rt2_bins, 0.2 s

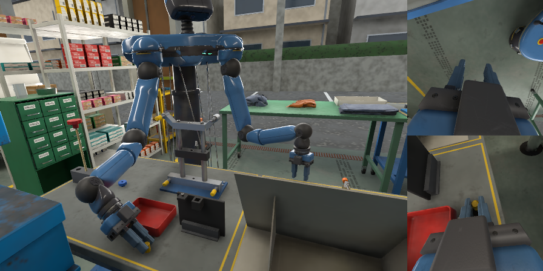R 716 -319 762, 51 60 -62, 76 -65 0, 16. L 471 397 701, 3 2 -100, -89 -46 -3, 44. Base. Camera 1229 -287 1231, -91 26 -31, 29 96 -4

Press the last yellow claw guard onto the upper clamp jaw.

0 128 128 128 128 128 128 255 128 128 128 128 128 128 136 128 128 128
